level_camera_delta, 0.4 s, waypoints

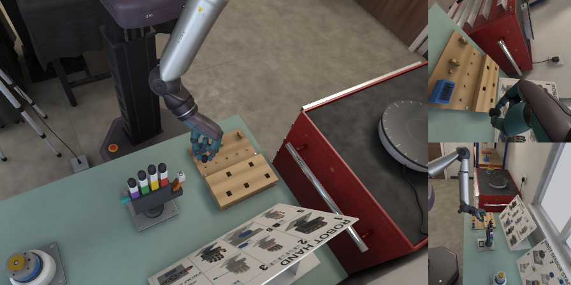R 55 724 416, 0 85 -53, 100 0 1, 5, tips 15 32 124, 16 59 125, 7 44 65, -10 41 58, -21 41 52. Base. Camera 839, 9 84 54, 99 -11 0

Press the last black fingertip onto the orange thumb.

R449431446500530500495t501510497i502489496m500501498r499501498l500500500 B500500500
